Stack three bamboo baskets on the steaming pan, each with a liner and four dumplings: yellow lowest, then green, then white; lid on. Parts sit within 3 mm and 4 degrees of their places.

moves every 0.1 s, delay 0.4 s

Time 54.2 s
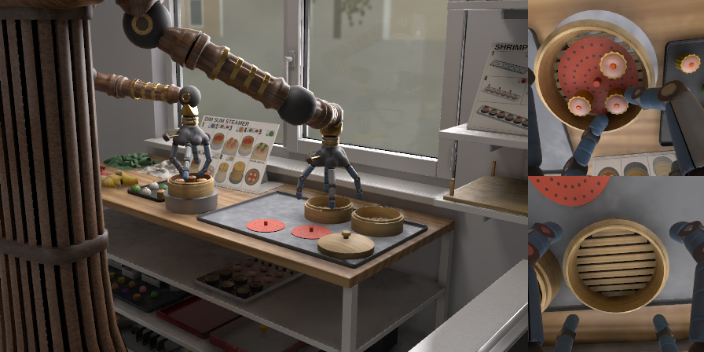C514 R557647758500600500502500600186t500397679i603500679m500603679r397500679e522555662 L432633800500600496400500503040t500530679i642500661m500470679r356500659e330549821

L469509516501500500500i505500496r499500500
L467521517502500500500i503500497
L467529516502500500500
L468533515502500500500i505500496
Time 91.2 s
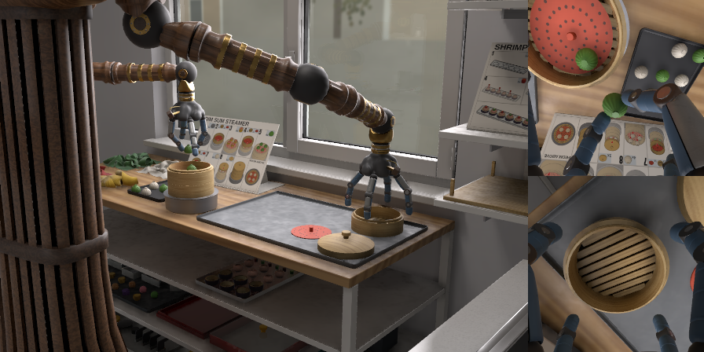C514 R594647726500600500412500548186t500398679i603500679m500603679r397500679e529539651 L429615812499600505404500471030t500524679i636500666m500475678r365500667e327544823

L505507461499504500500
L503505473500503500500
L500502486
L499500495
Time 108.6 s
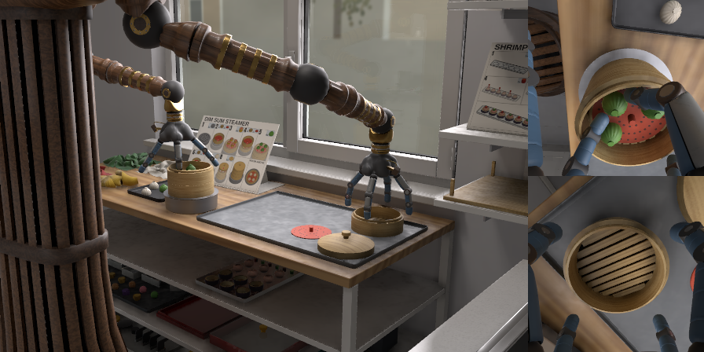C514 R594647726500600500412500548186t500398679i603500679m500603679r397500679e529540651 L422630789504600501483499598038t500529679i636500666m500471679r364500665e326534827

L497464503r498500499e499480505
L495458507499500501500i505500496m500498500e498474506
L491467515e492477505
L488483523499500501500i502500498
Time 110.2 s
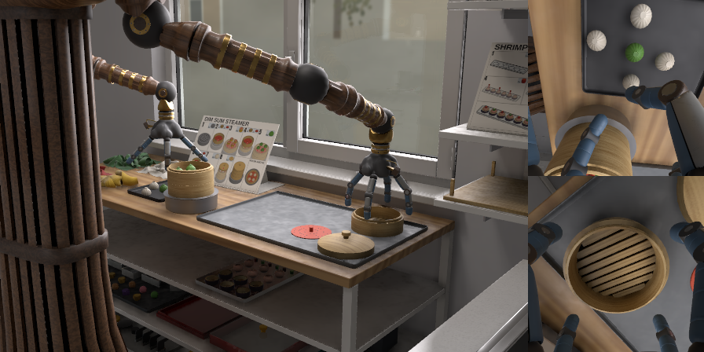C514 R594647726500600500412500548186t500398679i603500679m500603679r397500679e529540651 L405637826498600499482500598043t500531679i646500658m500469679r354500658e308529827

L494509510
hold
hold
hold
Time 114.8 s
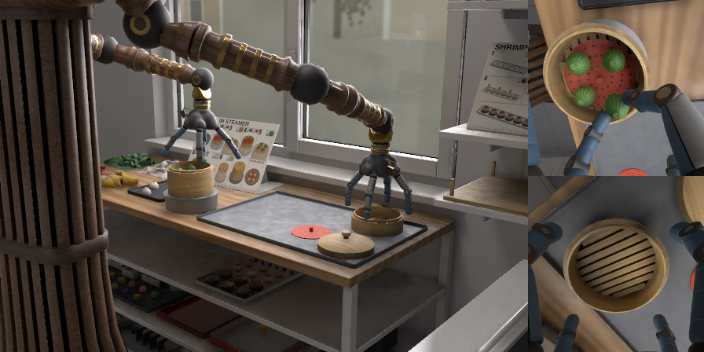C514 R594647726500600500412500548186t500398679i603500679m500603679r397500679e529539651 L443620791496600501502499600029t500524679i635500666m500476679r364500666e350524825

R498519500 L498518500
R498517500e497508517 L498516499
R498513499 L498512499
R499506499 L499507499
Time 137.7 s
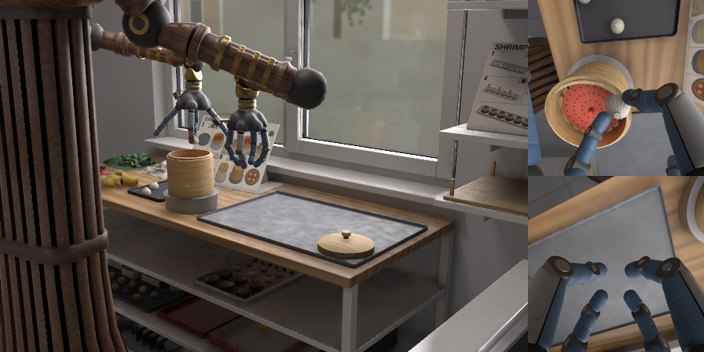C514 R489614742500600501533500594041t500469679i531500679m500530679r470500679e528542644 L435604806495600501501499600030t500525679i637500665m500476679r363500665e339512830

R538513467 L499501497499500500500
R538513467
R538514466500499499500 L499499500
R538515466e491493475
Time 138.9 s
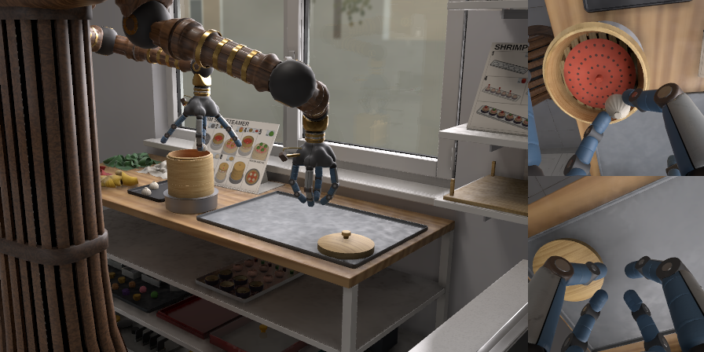C514 R541634698499600500531500595041t500469679i531500679m500530679r470500679e515534600 L443608791495600500502500600030t500525679i637500665m500476679r363500665e350516827

R518512483
R509505491
hold
hold
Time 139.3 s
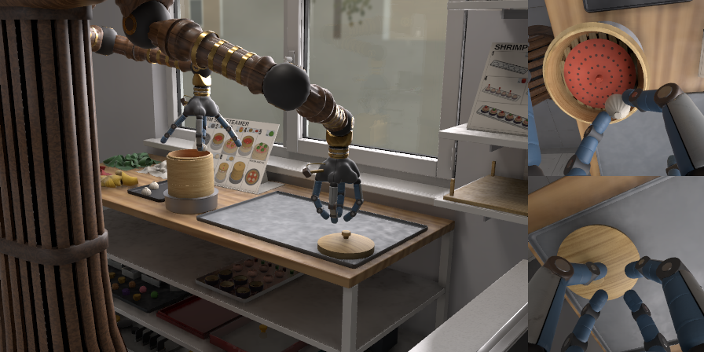C514 R558643682499600501530500595041t500469679i531500679m500530679r470500679e512536596 L443608791495600500502500600030t500525679i637500665m500476679r363500665e350516827

R498499500
hold
hold
R498499501
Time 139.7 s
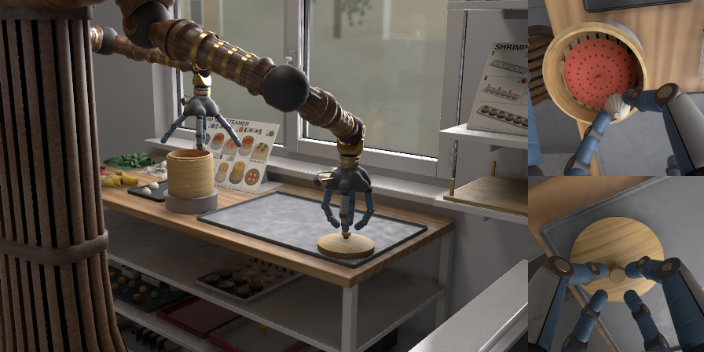C514 R562646679500600501530500595041t500469679i531500679m500530679r470500679e512536595 L443608791495600500502500600030t500525679i637500665m500476679r363500665e350516827

R497498501
hold
hold
hold
L498505500500499500500
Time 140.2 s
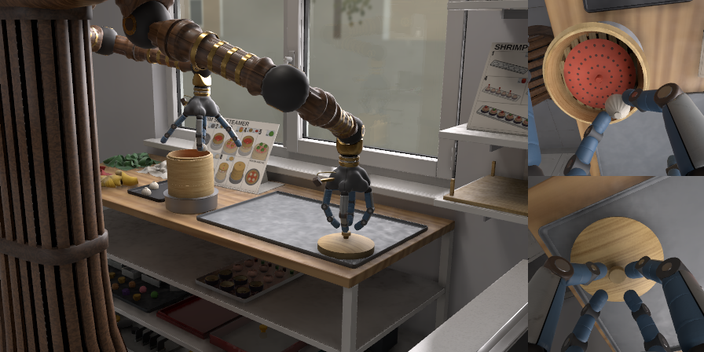C514 R562646679500600500530500595041t500469679i531500679m500530679r470500679e512536595 L443608791495600500502500600030t500525679i637500665m500476679r363500665e350516827

L497511500
L497516499500499499500
L498518499
L498516499
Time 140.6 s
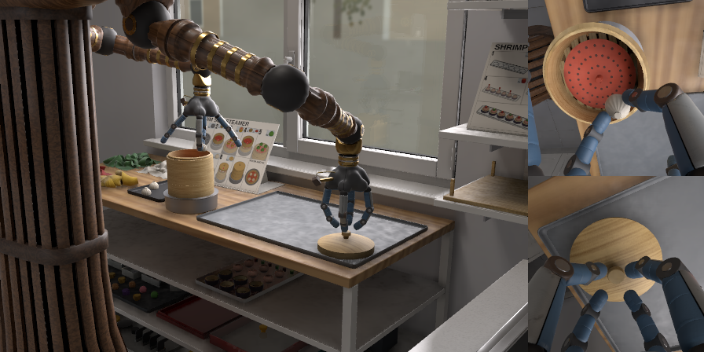C514 R562646679500600500530500595041t500469679i531500679m500530679r470500679e512536595 L443608791495600500502500600030t500525679i637500665m500476679r363500665e350516827

L498512500
L498507500
L499503500m500502499
L499501500t500499500m500501500
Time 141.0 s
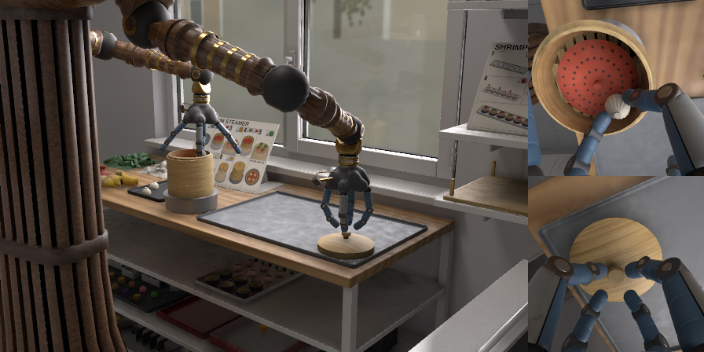C514 R562646679500600500530500595041t500469679i531500679m500530679r470500679e512536595 L442616791496600500501500600030t500525679i637500665m500476679r363500665e350521826

Lt500501500m500499500
Lt500502500m500498500
Lt500503500m500498500
Lt500503500m500497500
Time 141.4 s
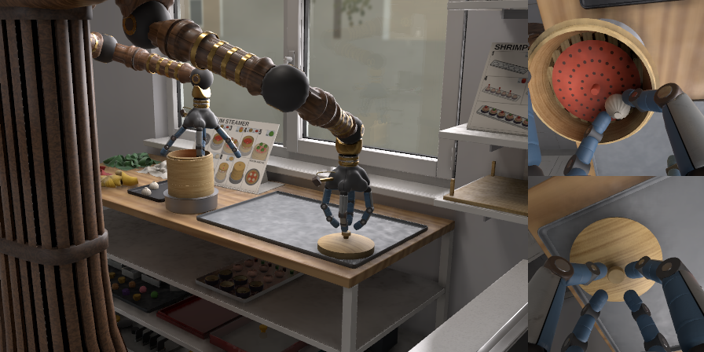C514 R562646679500600500530500595041t500469679i531500679m500530679r470500679e512536595 L442619791496600500501500600030t500525679i637500665m500476679r363500665e350523826

Li504500497m500497500r496500497
Li506500495m500497500r494500495
L498497499i507500494r493500494
L498488499i506500495r494500495
L498477501
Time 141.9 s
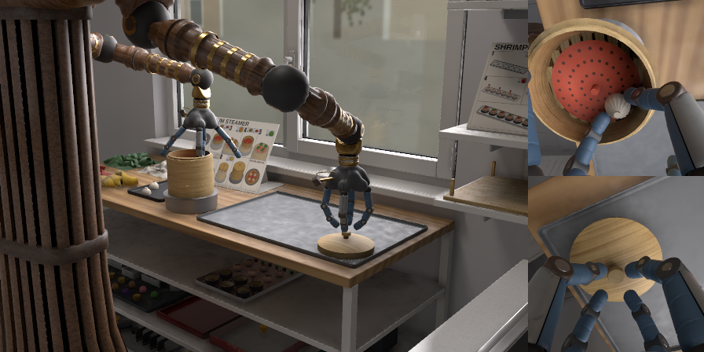C514 R562646679500600500530500595041t500469679i531500679m500530679r470500679e512536595 L442619791496600500501500600036t500529679i637500665m500473679r363500665e350523826

L495465505r497500498e495478505
L489458510500501500500i501500499e488473507
L481461521500502499500e476476508
R498499500 L473471531e466483508
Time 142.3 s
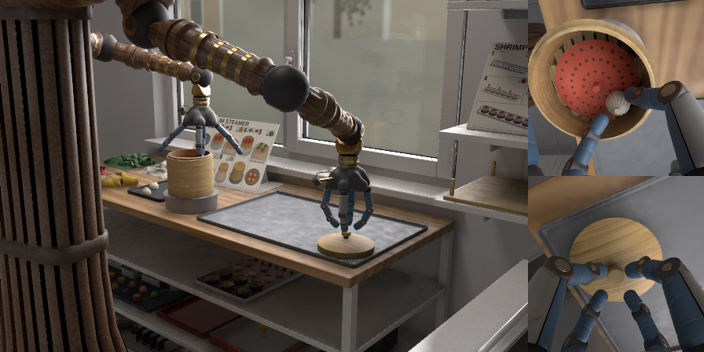C514 R562646679500600500530500595041t500469679i531500679m500530679r470500679e512536595 L442616791496600500501500600039t500529679i644500659m500471679r356500659e349522826

L468484538500501499500e462491506
L467498541500502499500e461498504
L468512539499502499500e462504502
L470524536500501499500e466510500
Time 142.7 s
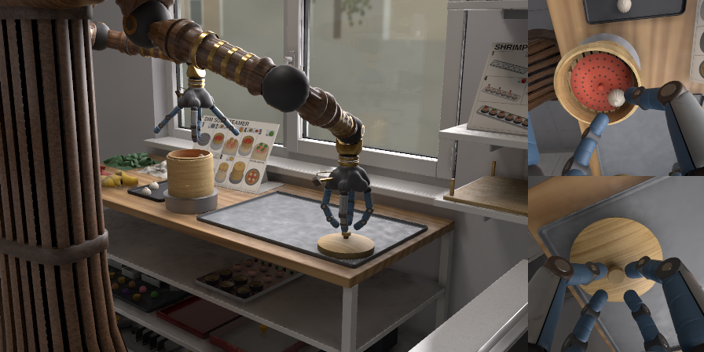C514 R562646679500600500530500595041t500469679i531500679m500530679r470500679e512536595 L437599798497600501503499600039t500529679i646500658m500471679r354500657e343512829

L474533531500501498500e473516498
L478539526
L482545521501502499500
L485548517501502499500
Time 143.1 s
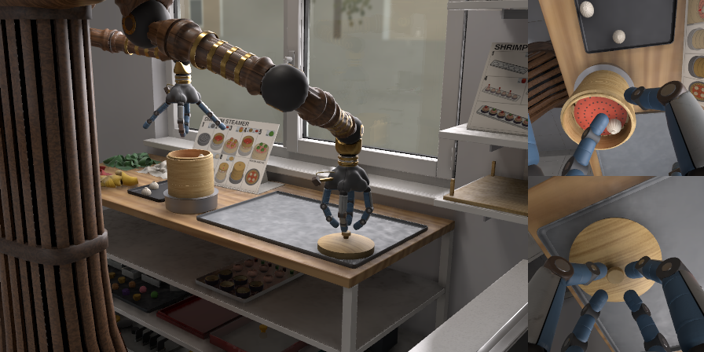C514 R562646679500600500530500595041t500469679i531500679m500530679r470500679e512536595 L424601815499600500505500600039t500529679i646500657m500471679r354500658e325510831

L488550513501501498500e495528494
L491551509501501498500e499526494
L493552506501502498500
L495550503
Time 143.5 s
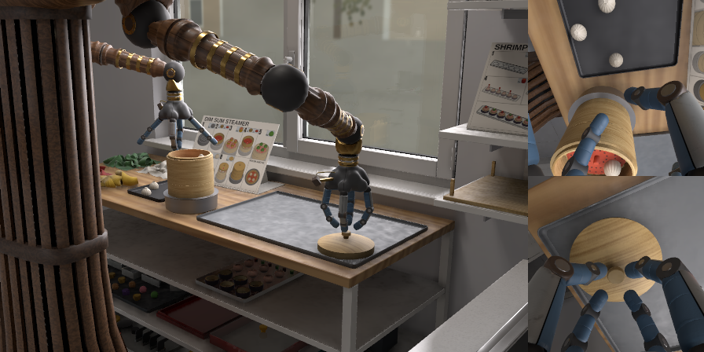C514 R562646679500600500530500595041t500469679i531500679m500530679r470500679e512536595 L415622827501600499508501600039t500529679i646500657m500471679r354500658e313522829

L496540501500501499500
L498528500
L499514499501501499500
hold
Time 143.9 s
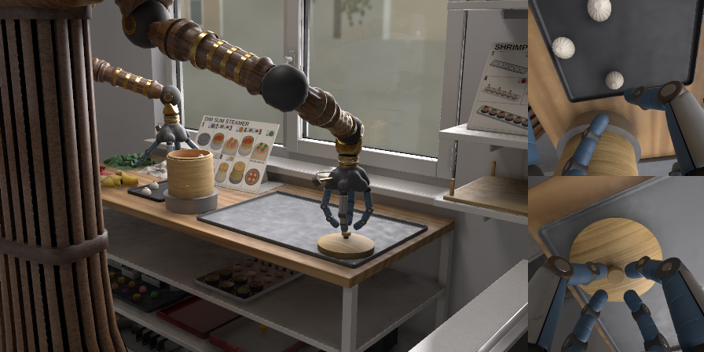C514 R562646679500600500530500595041t500469679i531500679m500530679r470500679e512536595 L412642830503600499510500600039t500529679i646500657m500471679r354500658e313531827

L499499500
hold
L499500499
L499505499
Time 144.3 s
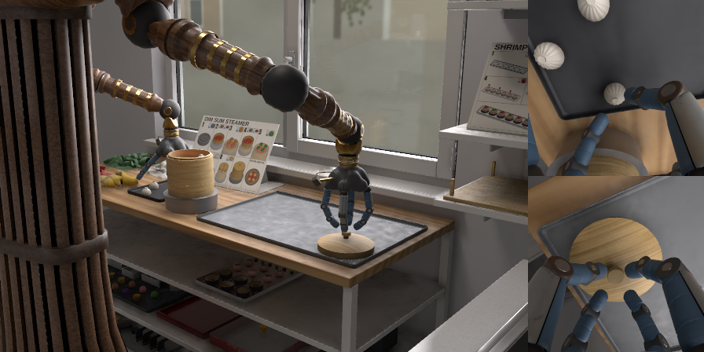C514 R562646679500600500530500595041t500469679i531500679m500530679r470500679e512536595 L412652830504600500511500599039t500529679i646500657m500471679r354500658e314539824

L499511500
L499515500e506507498
L498515500500499499500e506507498
L498511500
L499506500
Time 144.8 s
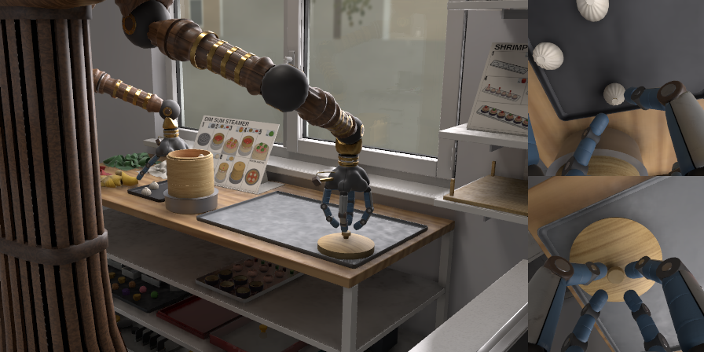C514 R562646679500600500530500595041t500469679i531500679m500530679r470500679e512536595 L412654830504600500511500599039t500529679i646500657m500471679r354500658e314541824

hold
hold
Lt500497500m500503500
Lt500495500m500505500
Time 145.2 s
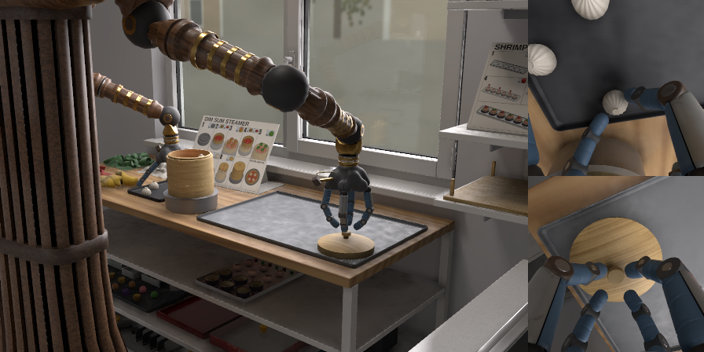C514 R562646679500600500530500595041t500469679i531500679m500530679r470500679e512536595 L412659830504600499510500599039t500529679i646500657m500471679r354500658e315543823

Lm500505500
Lt500495500m500506500
Lt500499499i499500501m500503498
Lt500498499i496500504m500504498r503500502
L498498500i494500505r504500503
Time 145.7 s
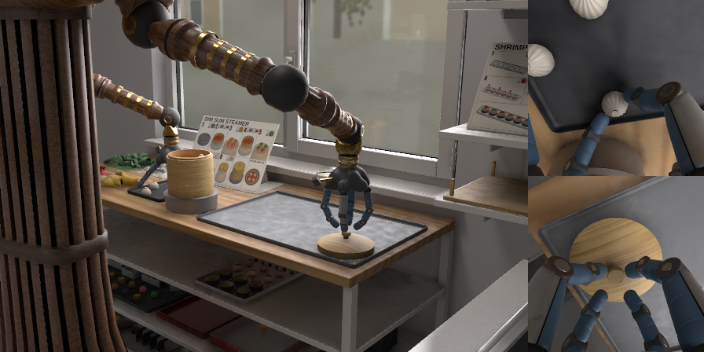C514 R562646679500600500530500595041t500469679i531500679m500530679r470500679e512536595 L412660830505600500510500599035t500527679i646500657m500473679r354500658e315543823

L498490500t500496499i493500506m500504499r504500503
L499479500i497500503r506500505
L499466499500498500500i496500503m500504498r506500505
L499456497500496500500
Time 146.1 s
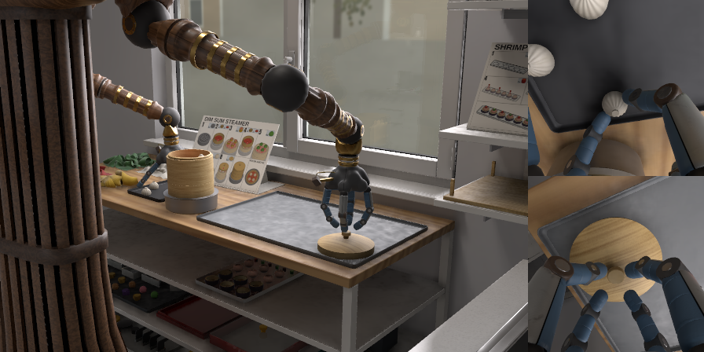C514 R562646679500600500530500595041t500469679i531500679m500530679r470500679e512536595 L412660830505600500510500599031t500526679i644500659m500475679r356500659e315543823

L500451495500495500500i499500501m500505498e495474508
L500451494500495500500i499500501e497473508
L501451491499495501500e497477506
L502452487499495501500i501500499e499479505
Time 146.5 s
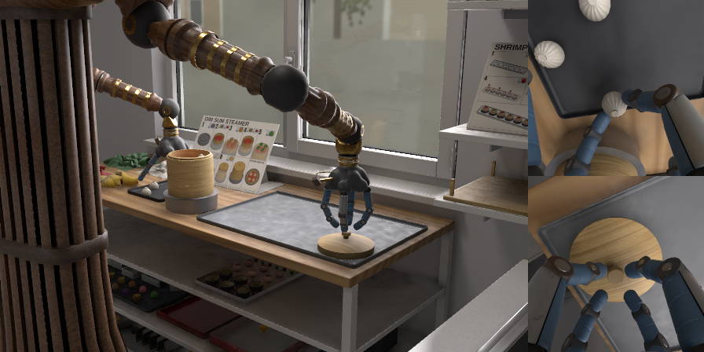C514 R562646679500600500530500595041t500469679i531500679m500530679r470500679e512536595 L412646830505600500507499600030t500524679i637500665m500475679r363500665e312537825

L504453483499495500500e502478505
L505456479499495500500i501500499m500504498e505479505
L506461472499495500500e509483504
L508466466500496500500i498500501e514488503
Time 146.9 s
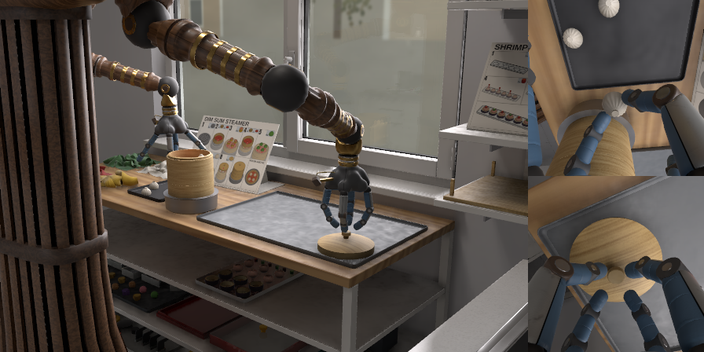C514 R562646679500600500530500595041t500469679i531500679m500530679r470500679e512536595 L413625826505600501499499600029t500524679i637500665m500475679r364500665e309525828

L510474459500496500500e518491503
L510485455499495500500
L511496454499495500500
L510504456499495500500
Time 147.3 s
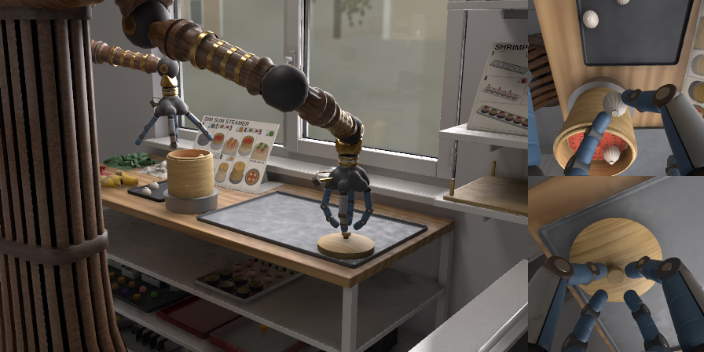C514 R562646679500600500530500595041t500469679i531500679m500530679r470500679e512536595 L416608815505600501492499600029t500524679i637500665m500476679r364500665e311517830

L507509466
L504510478500498500500
L501507489
L499502496499500500500
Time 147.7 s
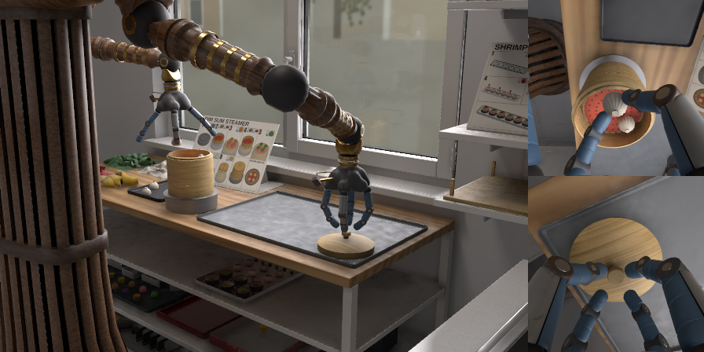C514 R562646679500600500530500595041t500469679i531500679m500530679r470500679e512536596 L420605797505600501485499599029t500524679i636500665m500476679r364500665e318517830

hold
hold
L499505500
L499511499
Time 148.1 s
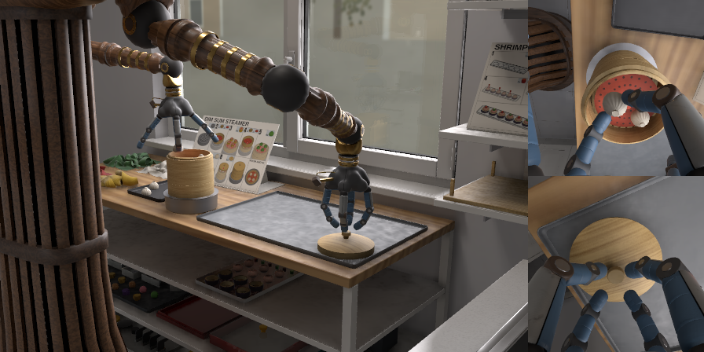C514 R562646679500600500530500595041t500469679i531500679m500530679r470500679e512536596 L422608789504600502482499598029t500524679i636500665m500476679r364500665e325522830

L498516499e503508498
L498518500e503508498
L498516500e503507498
L498512500
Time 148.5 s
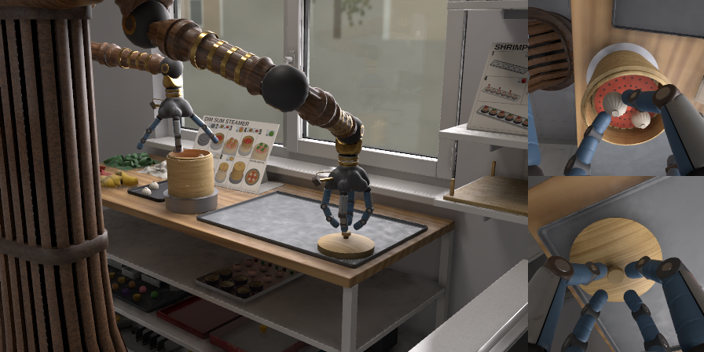C514 R562646679500600500530500595041t500469679i531500679m500530679r470500679e512536596 L422610789504600501483500598029t500524679i636500665m500476679r364500665e324523829

L499507500
L499504500i499500501m500502500
Lt500499500i499500500m500501500
Lt500501500i500500499m500499500
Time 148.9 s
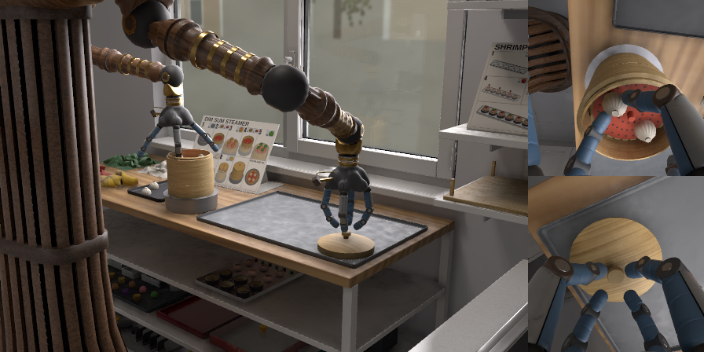C514 R562646679500600500530500595041t500469679i531500679m500530679r470500679e512536596 L422617789504600501483500599029t500524679i636500665m500476679r364500665e325526829

Lt500502500i501500500m500499499
Lt500503500m500498499
Lt500503500m500497500
Lt500504500i499500500m500496500r499500500
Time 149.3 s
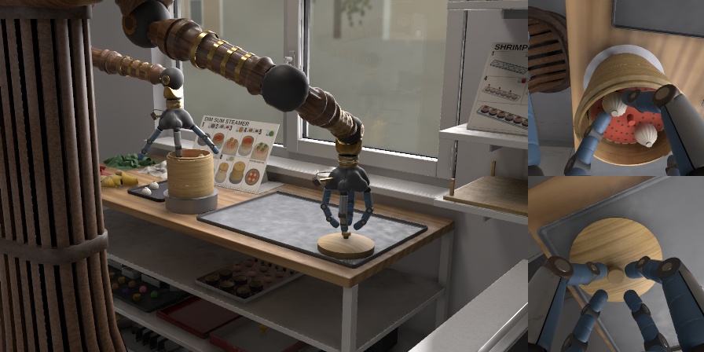C514 R562646679500600500530500595041t500469679i531500679m500530679r470500679e512536596 L423619789504600501483500599030t500524679i635500666m500475680r364500665e325527828

Li504500497m500497500r495500496
Li507500494r493500494
Li508500494r493500494
L498498499i504500496
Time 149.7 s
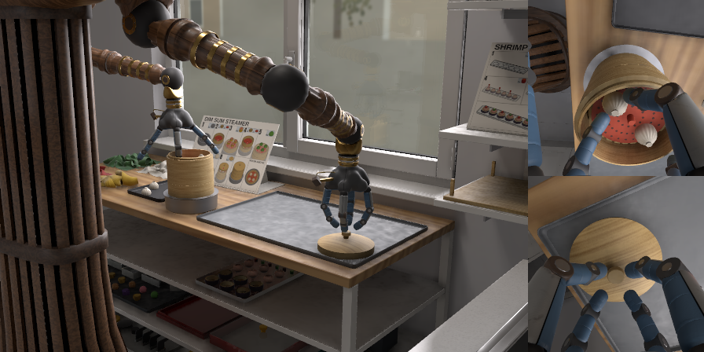C514 R562646679500600500530500595041t500469679i531500679m500530679r470500679e512536596 L422619789504600501483500598035t500527679i637500665m500473679r364500665e325527828

L498488499i504500496r497500497
L498476500
L497462502500494500500
L495454504500488501500r499500499
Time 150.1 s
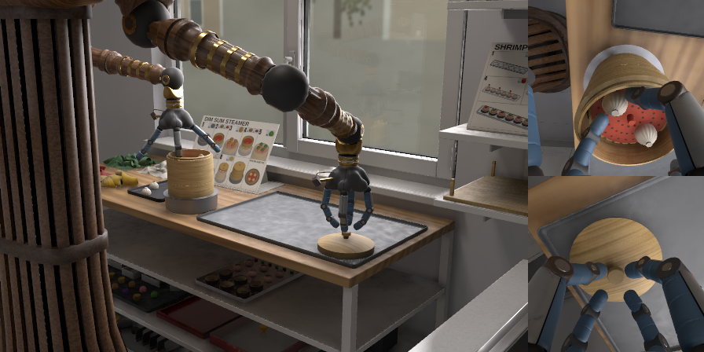C514 R562646679500600500530500595041t500469679i531500679m500530679r470500679e512536596 L422619789504600501483500598039t500530679i643500661m500471679r357500660e325527828

L489460509500487501500e491479504
L483474515499487501500
L476494522499487502500
L471512527499486502500
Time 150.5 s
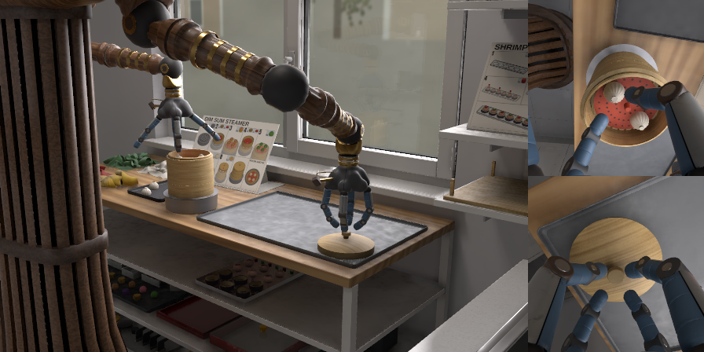C514 R562646679500600500530500595041t500469679i531500679m500530679r470500679e512536596 L421604790504600501474500597040t500530679i646500658m500471679r355500658e323520830

L469526528499484501500
L469534528499483501500e469516493
L471539526500483501500
L474540524500483501500
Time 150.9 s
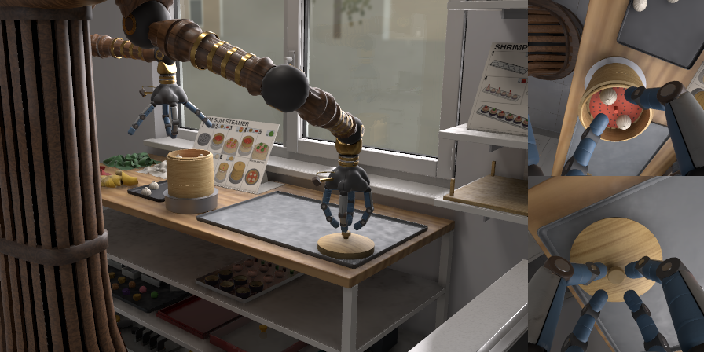C514 R562646679500600500530500595041t500469679i531500679m500530679r470500679e512536595 L414599798502600501458500591040t500530679i646500658m500471679r355500658e316517830

L475541523499482501500
L475542523499482501500
L475543522500483501500e485522489
L476544521500483501500e487521489
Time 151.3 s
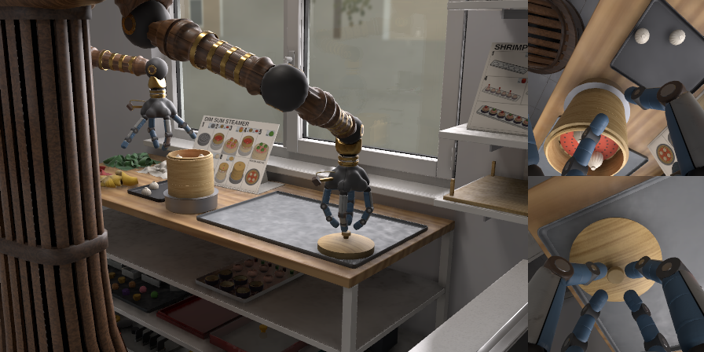C514 R562646679500600500530500595041t500469679i531500679m500530679r470500679e512536595 L400616811500600500433500575040t500530679i646500658m500471679r355500658e299527826

L477544520499483501500
L479543519499484501500
L483535515500486500500
L488525510501490500500
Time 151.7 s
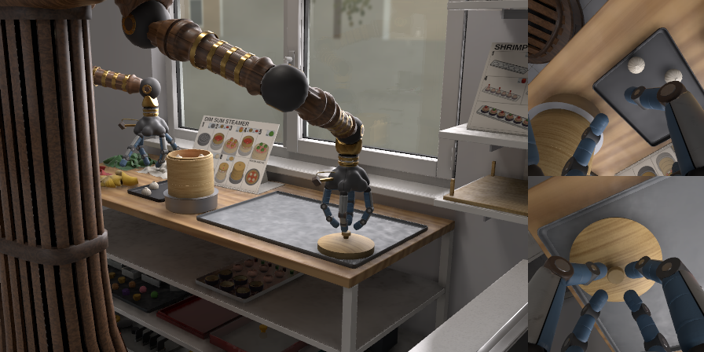C514 R562646679500600500530500595041t500469679i531500679m500530679r470500679e512536596 L391633820499600498418500557040t500530679i646500658m500471679r355500658e292535822

L493513504
L498503501500499500500
hold
L499499500
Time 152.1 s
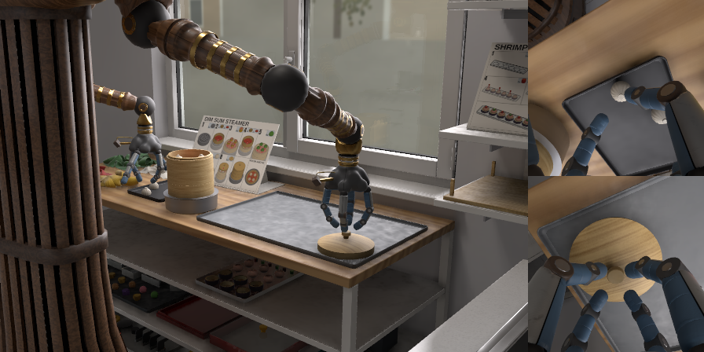C514 R562646679500600500530500595041t500469679i531500679m500530679r470500679e512536596 L384650827498600496407500537040t500530679i646500658m500471679r355500658e287545817

hold
L499505500
L499511500
L499515499
